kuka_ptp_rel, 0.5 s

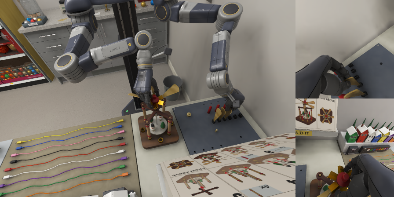R joints 5 80 -81 94 40 -104 122, 503 42 245, 17 27 -95, 80 -59 -2, 33, tips 15 13 124, 15 80 125, 6 43 74, -10 41 66, -21 39 60. L joints 44 87 -113 71 62 -86 125, 539 407 108, 0 1 -100, 1 -100 -1, 0, tips 15 -40 125, 24 -54 125, 7 -53 125, -10 -40 58, -21 -39 53. Torso joints 619. Base. Camera 883 -16 708, -65 5 -76, 19 98 -9

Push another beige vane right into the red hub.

R: PTP_REL {A1 3.44, A2 0.28, A3 -0.08, A4 2.91, A5 0.30, A6 4.65, A7 -6.55}
R: GRIP(32.9)
L: PTP_REL {A1 1.99, A2 2.99, A3 5.05, A4 3.27, A5 0.46, A6 -5.03, A7 -2.31}
L: SET_ring({ring_x -0.9, ring_y -1.4, ring_z -1.7})
L: SET_little({little_x -0.7, little_y -1.8, little_z -1.5})
SET_torso({t1 -4.2})
